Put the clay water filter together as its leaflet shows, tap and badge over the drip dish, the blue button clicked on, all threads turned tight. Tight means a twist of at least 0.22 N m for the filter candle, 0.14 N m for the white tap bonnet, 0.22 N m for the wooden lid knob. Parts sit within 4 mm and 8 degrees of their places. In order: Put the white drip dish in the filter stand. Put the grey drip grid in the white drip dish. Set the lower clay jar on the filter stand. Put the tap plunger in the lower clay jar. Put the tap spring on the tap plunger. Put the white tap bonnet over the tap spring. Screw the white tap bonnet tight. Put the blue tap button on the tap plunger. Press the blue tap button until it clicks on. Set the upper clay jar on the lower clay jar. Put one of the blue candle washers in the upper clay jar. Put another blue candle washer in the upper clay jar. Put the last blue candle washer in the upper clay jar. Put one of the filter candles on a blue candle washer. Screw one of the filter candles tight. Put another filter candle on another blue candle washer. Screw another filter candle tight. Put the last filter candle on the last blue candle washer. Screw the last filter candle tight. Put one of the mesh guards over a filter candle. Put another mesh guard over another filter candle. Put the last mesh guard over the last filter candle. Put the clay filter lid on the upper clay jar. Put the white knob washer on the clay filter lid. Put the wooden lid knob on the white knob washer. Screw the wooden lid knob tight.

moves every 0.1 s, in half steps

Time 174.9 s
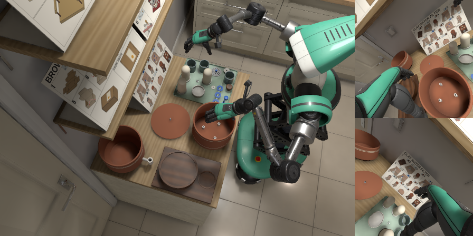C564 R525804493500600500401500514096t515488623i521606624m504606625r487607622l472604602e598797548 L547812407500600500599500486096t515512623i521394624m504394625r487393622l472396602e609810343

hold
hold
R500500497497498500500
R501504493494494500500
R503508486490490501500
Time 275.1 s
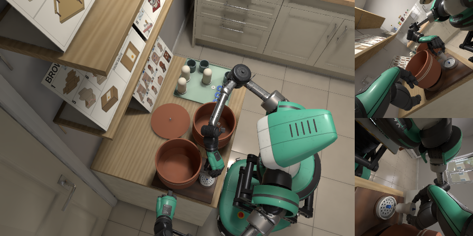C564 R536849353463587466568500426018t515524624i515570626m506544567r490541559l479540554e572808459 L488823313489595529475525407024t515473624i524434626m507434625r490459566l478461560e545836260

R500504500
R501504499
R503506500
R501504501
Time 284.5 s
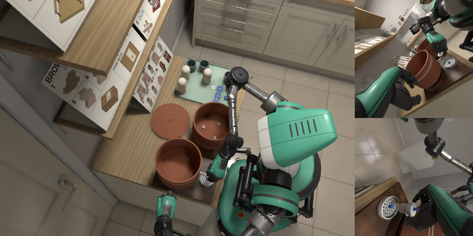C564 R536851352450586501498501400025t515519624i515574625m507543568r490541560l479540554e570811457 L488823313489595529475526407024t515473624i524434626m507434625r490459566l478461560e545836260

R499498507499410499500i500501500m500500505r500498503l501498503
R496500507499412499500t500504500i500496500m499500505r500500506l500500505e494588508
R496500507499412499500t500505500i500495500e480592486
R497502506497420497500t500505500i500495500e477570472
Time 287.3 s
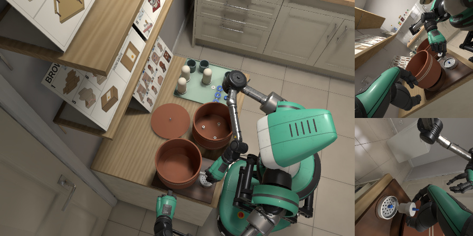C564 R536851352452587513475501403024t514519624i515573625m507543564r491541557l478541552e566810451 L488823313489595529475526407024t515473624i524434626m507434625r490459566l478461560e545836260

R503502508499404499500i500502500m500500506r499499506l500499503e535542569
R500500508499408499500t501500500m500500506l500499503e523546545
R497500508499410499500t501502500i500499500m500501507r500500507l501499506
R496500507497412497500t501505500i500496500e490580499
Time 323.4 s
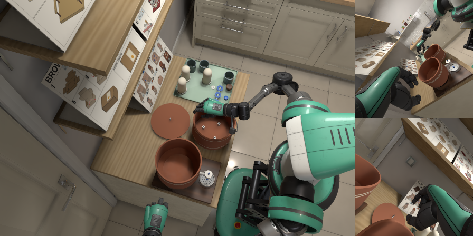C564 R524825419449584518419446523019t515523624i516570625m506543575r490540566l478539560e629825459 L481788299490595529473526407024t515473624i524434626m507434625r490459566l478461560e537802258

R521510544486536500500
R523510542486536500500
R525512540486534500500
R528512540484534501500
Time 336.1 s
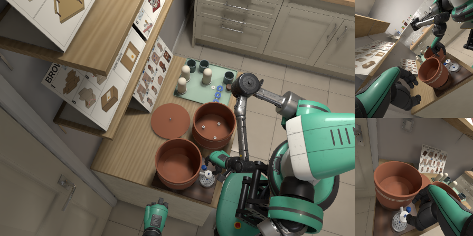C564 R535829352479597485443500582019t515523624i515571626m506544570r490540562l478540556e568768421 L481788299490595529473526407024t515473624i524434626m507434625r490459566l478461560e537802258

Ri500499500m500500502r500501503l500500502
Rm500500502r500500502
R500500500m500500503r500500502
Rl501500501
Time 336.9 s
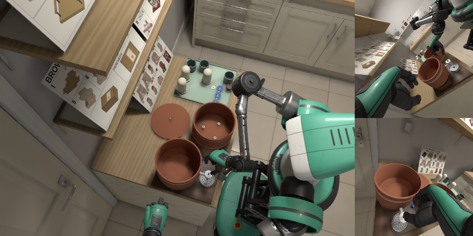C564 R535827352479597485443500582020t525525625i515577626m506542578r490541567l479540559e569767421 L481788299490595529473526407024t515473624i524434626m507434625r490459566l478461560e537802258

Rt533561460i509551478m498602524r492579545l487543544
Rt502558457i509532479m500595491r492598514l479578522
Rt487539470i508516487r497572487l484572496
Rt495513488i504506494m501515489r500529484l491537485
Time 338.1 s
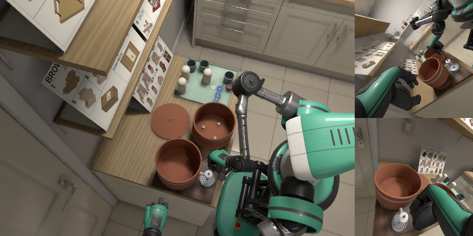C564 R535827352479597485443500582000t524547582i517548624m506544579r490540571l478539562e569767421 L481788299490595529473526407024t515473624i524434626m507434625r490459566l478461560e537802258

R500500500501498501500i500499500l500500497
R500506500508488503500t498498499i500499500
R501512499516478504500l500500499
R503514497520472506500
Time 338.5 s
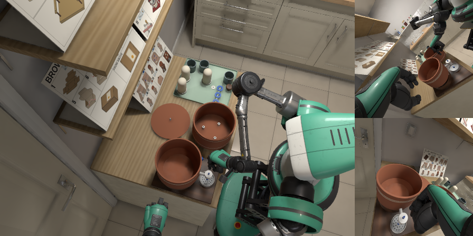C564 R535828352478597489436494577000t521544581i517548625m506544574r490540566l478539559e568766420 L481788299490595529473526407024t515473624i524434626m507434625r490459566l478461560e537802258

R503514497520472506500
R501516499520472506500
R501516499520472506500
R503516497520472506500
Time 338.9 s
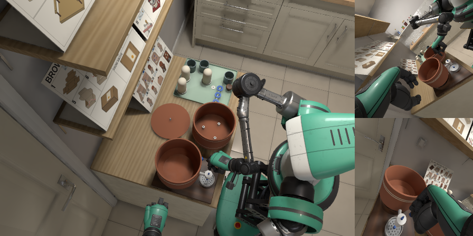C564 R535832352475597498423482561000t521544581i517548625m506544574r490540566l478539560e568764418 L481788299490595529473526407024t515473624i524434626m507434625r490459566l478461560e537802258

R503514497520472506500e501486487
R503514497518472507500e503484489
R501516499518472507500e503484489
R503518497518472504500
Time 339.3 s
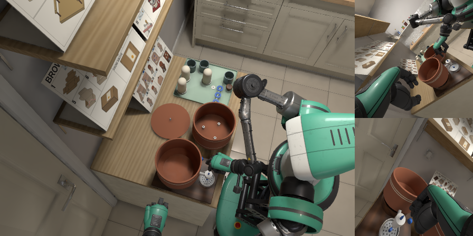C564 R535835352470595506414471541000t521544581i517548625m506544574r490540566l478539560e569762416 L481788299490595529473526407024t515473624i524434626m507434625r490459566l478461560e537802258

R501514499518476504500
R501508499511486503500
hold
hold
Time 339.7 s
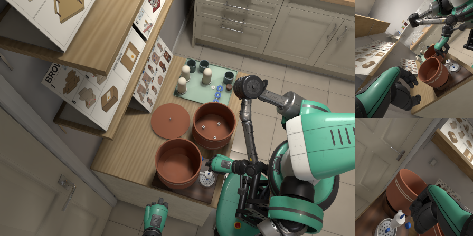C564 R535837351468594511411466529000t521544581i517548625m506544574r490540566l478539560e569760414 L481788299490595529473526407024t515473624i524434626m507434625r490459566l478461560e537802258

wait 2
R501512501
R503522500
R503526500
R500520500
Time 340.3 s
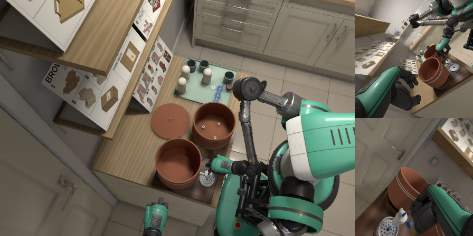C564 R535840351468594511411466529000t521544581i517548625m506544574r490540566l478539560e568762413 L481788299490595529473526407024t515473624i524434626m507434625r490459566l478461560e537802258

R500512500
hold
hold
hold
R500502500
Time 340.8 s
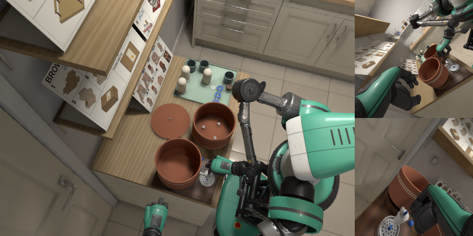C564 R535842351468594511411466529000t521544581i517548625m506544574r490540566l478539560e567763413 L481788299490595529473526407024t515473624i524434626m507434625r490459566l478461560e537802258

R500506500
R500508500
R501508501
R500506500
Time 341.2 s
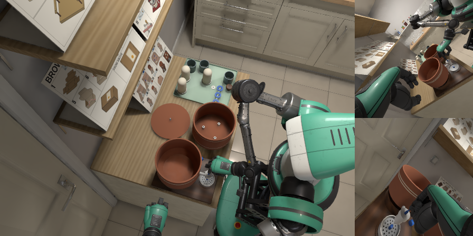C564 R535844352468594511411466529000t521544581i517548625m506544574r490540566l478539560e567764413 L481788299490595529473526407024t515473624i524434626m507434625r490459566l478461560e537802258

R500504500
R500504500
R500504500
R500504500
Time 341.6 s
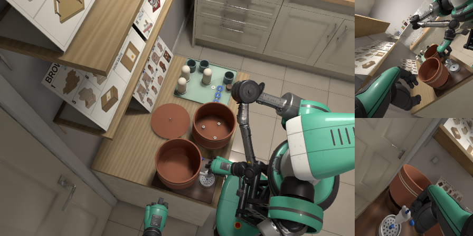C564 R535844351468594511411466529000t521544581i517548625m506544574r490540566l478539560e567765412 L481788299490595529473526407024t515473624i524434626m507434625r490459566l478461560e537802258

R501504501
R501504501
R500506500500498500500
R500506500
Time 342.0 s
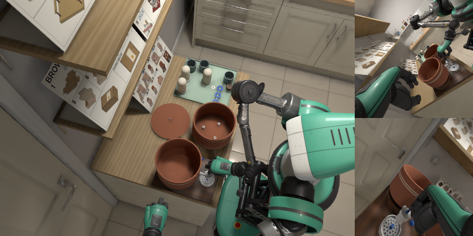C564 R535845351467594510411465528000t521544581i517548625m506544574r490540566l478539560e566765412 L481788299490595529473526407024t515473624i524434626m507434625r490459566l478461560e537802258

R501508501
hold
R500510500i500499500
R500508500e500496494
R501502501
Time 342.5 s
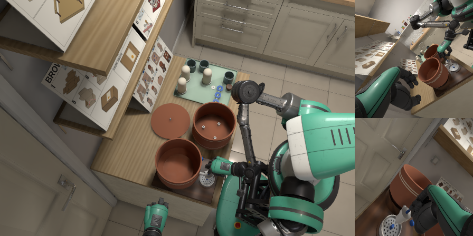C564 R535845351467594510411465528000t521544581i517548625m506544574r490540566l478539560e566765412 L481788299490595529473526407024t515473624i524434626m507434625r490459566l478461560e537802258

R501498501
R500494500
R500490500i500499500
R500488500i500499500
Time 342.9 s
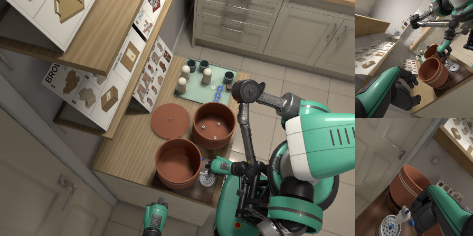C564 R535844351467594510410466528000t521544581i517548625m506544574r490540566l478539560e567764412 L481788299490595529473526407024t515473624i524434626m507434625r490459566l478461560e537802258

R501486501
R500486500
R500486500i500501500
R500488500
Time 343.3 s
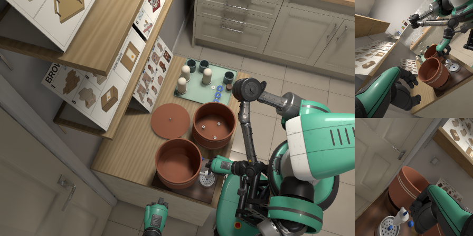C564 R535841351467594510410466528000t521544581i517547624m506544574r490540566l478539560e568762413 L481788299490595529473526407024t515473624i524434626m507434625r490459566l478461560e537802258

R500488500
R500488500i500499500
R500490500i500498500
Ri500499500
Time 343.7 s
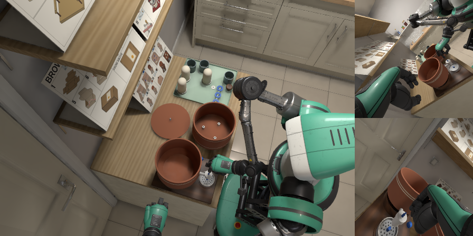C564 R535839351467594510410466528000t521544581i517547624m506544574r490540566l478539560e568762414 L481788299490595529473526407024t515473624i524434626m507434625r490459566l478461560e537802258

Ri500501500
hold
hold
R500488500
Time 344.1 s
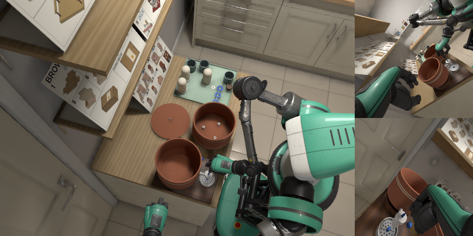C564 R535839351467594510410466528000t521544581i518546624m506544574r490540566l478539560e568761414 L481788299490595529473526407024t515473624i524434626m507434625r490459566l478461560e537802258

R500474500i500502501
R501464501
R501464501e513476507
R500474500e508484503
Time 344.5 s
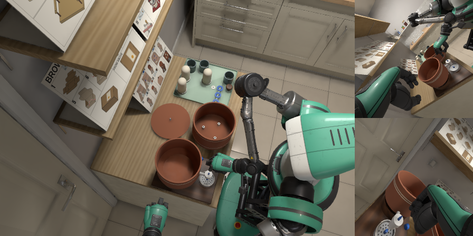C564 R535833352467594510410466528000t521544581i518548625m506544574r490540566l478539560e570758416 L481788299490595529473526407024t515473624i524434626m507434625r490459566l478461560e537802258

R501488499
hold
hold
hold
Rt500500504i499505502
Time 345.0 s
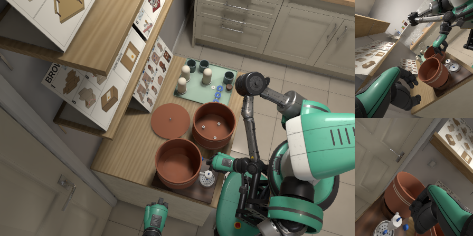C564 R535831351467594510410466528000t521544581i518548625m506544574r490540566l478539560e571758416 L481788299490595529473526407024t515473624i524434626m507434625r490459566l478461560e537802258

R500498500t498496522i497521504
Rt496476540i497541503
Rt495452538i499545500
Rt496449520i500538495l501500500
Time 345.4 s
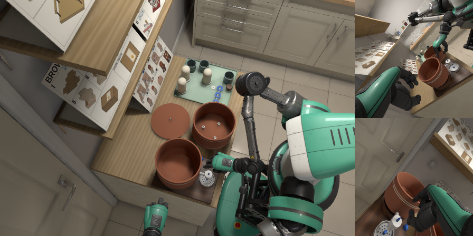C564 R535831351467594510410466528026t517523621i515584629m506544574r490540566l478539560e571758416 L481788299490595529473526407024t515473624i524434626m507434625r490459566l478461560e537802258

Rt498468503
Rt499486497
Ri500506498
Rt500497499
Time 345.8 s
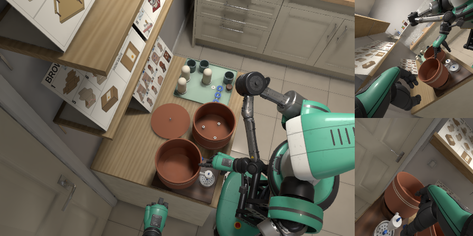C564 R535831351467594510410466528067t515490624i515601625m506544574r490540566l479539560e571758416 L481788299490595529473526407024t515473624i524434626m507434625r490459566l478461560e537802258

hold
hold
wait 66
R497498514493514501500t500508501i500496501
R496494527487528504500t500514501i500491501
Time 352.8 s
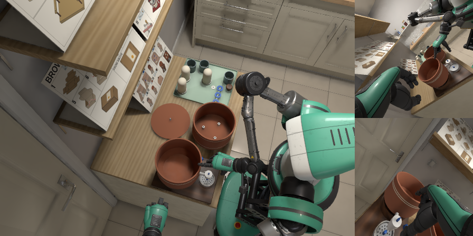C564 R535831351467594510411466529070t515488623i515603625m506544574r490540566l479539560e571758417 L481788299490595529473526407024t515473624i524434626m507434625r490459566l478461560e537802258

R494494534484534504500t500515501i500489500
R493494535484534504500t500513500
R492494534484534504500t500513500i500497498e503504517
R493492533484534504500t500514500i500494499
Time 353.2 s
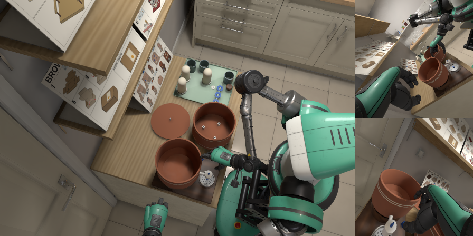C564 R534830359467594507423468555044t515508624i515590625m506544574r490540566l479539560e571760420 L481788299490595529473526407024t515473624i524434626m507434625r490459566l478461560e537802258

R494492531486532503500t500512500i500489500
R494494534486532503500t500510500i500488500
R494496534486534503500t500509500i500488500
R493496533484534504500i500488500
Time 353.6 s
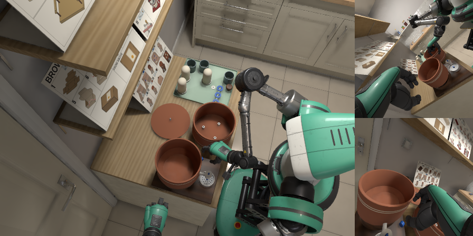C564 R532829366466594505439474575023t515522624i515577625m506544574r490540566l479539560e571763424 L481788299490595529473526407024t515473624i524434626m507434625r490459566l478461560e537802258

R494498528484534504500t500500499i500497500e504500510
R494502525484534504500t501507498i501491498m500500498r500501498l500501498e507484501
R496504524484532504500t500501500i500497500m500500501r500501500l501500500
R496510521486530503500t500504500i500494499m501500500r500500499e497520508
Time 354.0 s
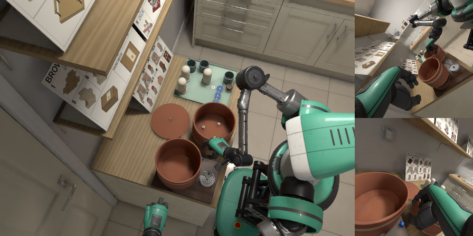C564 R531829371464593502459482589013t516527623i516567625m506544573r490541565l479539559e572762426 L481788299490595529473526407024t515473624i524434626m507434625r490459566l478461560e537802258

R496524524490522501500t499497501i499502501m500500501r500500501l500500501e496530516
R496540524496514501500t500501500i500498500e494532514
R499554518t501508498i501492498m500500498r500500498l500500498e493528507
R500560508t500499500i499500500m500500501r500499500l501500500
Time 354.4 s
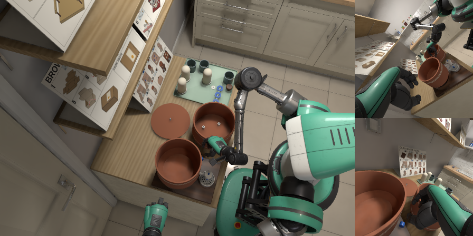C564 R530836376463593502470486594011t516528624i516565625m506544574r490541565l478539559e571768428 L481788299490595529473526407024t515473624i524434626m507434625r490459566l478461560e537802258

R501562501i499503501m500500501r500500501
R501564499l500500501
R500562500
R500564500e489530492
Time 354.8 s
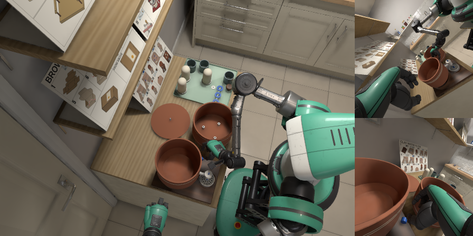C564 R530849376463593503470486594015t515526624i515568626m506544574r490540566l479539559e568775426 L481788299490595529473526407024t515473624i524434626m507434625r490459566l478461560e537802258

R500562500e489528486
R500560500e492542494
R501550499e496554501
R501538501e501554510
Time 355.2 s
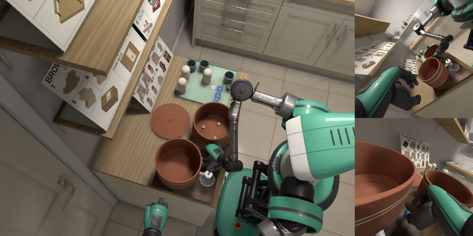C564 R530861376464593502470486594015t515525624i515568626m506544574r490540566l478539560e567784424 L481788299490595529473526407024t515473624i524434626m507434625r490459566l478461560e537802258

R501520501e503534508
hold
hold
hold
hold
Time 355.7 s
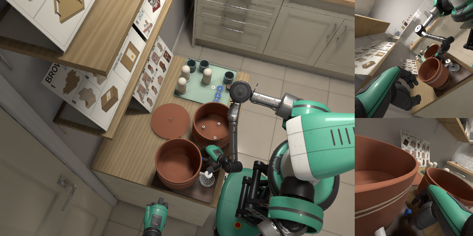C564 R530864376463593502470486594015t515525624i515568626m506544574r490540566l478539560e567788425 L481788299490595529473526407024t515473624i524434626m507434625r490459566l478461560e537802258

hold
R497514506e503518506
R492530511e507536513
R492540511e507540513
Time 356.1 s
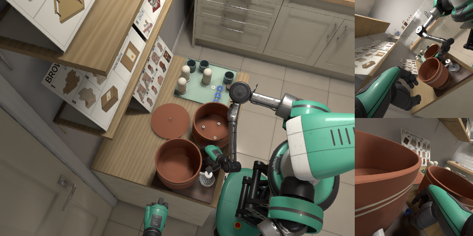C564 R529868377464593502470486594015t515525624i515568626m506544574r490540566l478539560e568792426 L481788299490595529473526407024t515473624i524434626m507434625r490459566l478461560e537802258

R496540507e503530503
R500538503e501526499
R500528500e503526500
R500518500e506524503
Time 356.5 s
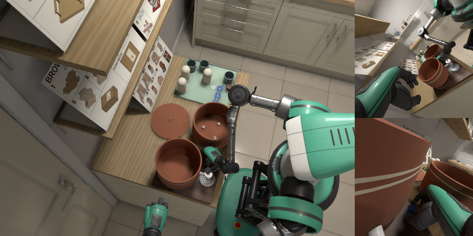C564 R528875378463593502470486594015t515525624i515568626m506544574r490540566l478539560e568798427 L481788299490595529473526407024t515473624i524434626m507434625r490459566l478461560e537802258

Re506520506
hold
hold
hold
Rt500502501i500496500
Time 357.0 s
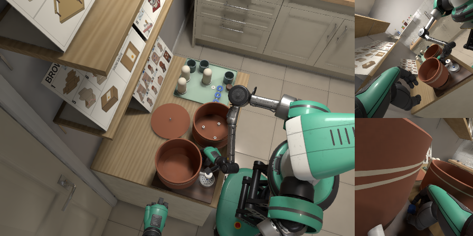C564 R528876378463593502470486594015t515525624i515568626m506544574r490540566l478539560e569800427 L481788299490595529473526407024t515473624i524434626m507434625r490459566l478461560e537802258

Rt500504501i500494500
Rt500505500i500494500
Rt500506500i501494500
Rt500506500i501494500
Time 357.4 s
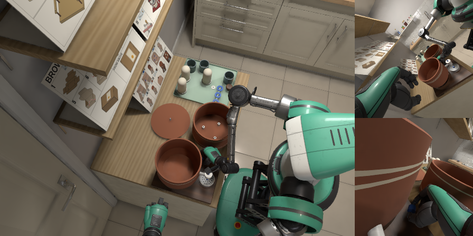C564 R528876378463593502470486594007t515530625i515561626m506544574r490540566l478539560e569800427 L481788299490595529473526407024t515473624i524434626m507434625r490459566l478461560e537802258

Rt500505500i501494500
Rt500503499i500496499
Rt500508497i501491497m500500498r500500498l500500498
Rt501513495i502487494m500500497r500500497l501500497
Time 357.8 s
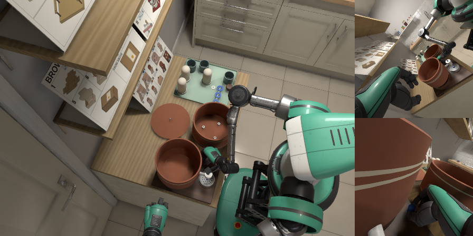C564 R528875378463593502470486594005t515531625i516559626m506544574r490541566l478539559e569800427 L481788299490595529473526407024t515473624i524434626m507434625r490459566l478461560e537802258

Rt501514495m500500497
Rt502516496i502487496m500500497r500500497l501501497
Rt502515496m500500497r500500497
Rm500500497l500500498
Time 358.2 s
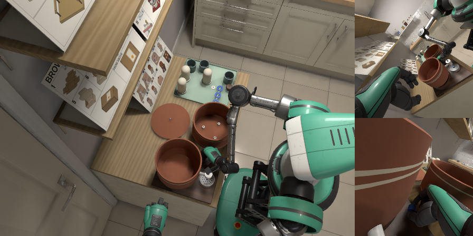C564 R528876378463593502470486594003t515533625i516558626m506544570r490540562l479540555e569800427 L481788299490595529473526407024t515473624i524434626m507434625r490459566l478461560e537802258

Rm500500497r500500497l500500498
hold
Rm500500497r500501497l500501498
hold
Ri502487495m500500497r500501498l500501498
R501496499
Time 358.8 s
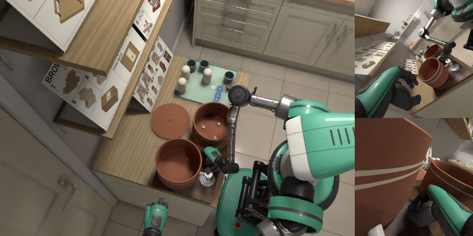C564 R528876378463593502470486594003t515532625i516558626m506544566r490541558l478541552e569800427 L481788299490595529473526407024t515473624i524434626m507434625r490459566l478461560e537802258

R503490497
R507474493m500501498r499501499l500501499
R511454489
R511426489
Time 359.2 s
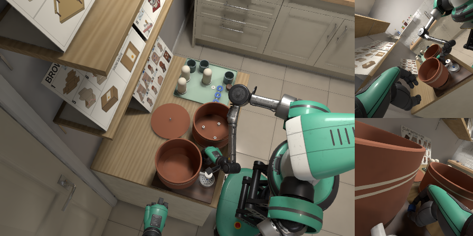C564 R530871376463593502470486594004t515532625i516558626m507545563r490542556l478542551e569799428 L481788299490595529473526407024t515473624i524434626m507434625r490459566l478461560e537802258

R508406492e501454513
R507396496e503446514
R503394500e506446517
R503398514e513438527
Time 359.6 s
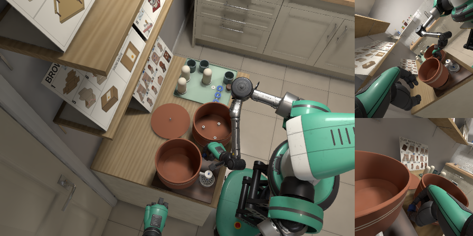C564 R531850376463593502470486594004t515532625i516558626m507545563r490542556l478542551e569789431 L481788299490595529473526407024t515473624i524434626m507434625r490459566l478461560e537802258

R503402531501496499500e525432540
R504422547503484497500e542442557
R506442557506470494500e561450572
R507462569507464493500
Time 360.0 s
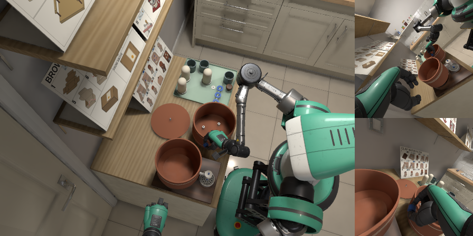C564 R532834384465594500459485590004t515532625i516558626m507545563r490542556l478542551e578777441 L481788298490595529473526407024t515473624i524434626m507434625r490459566l478461560e537802258

R507468581508462494500
R509478585508462494500
R509480588508462494500
R509482588508462494500e637504569
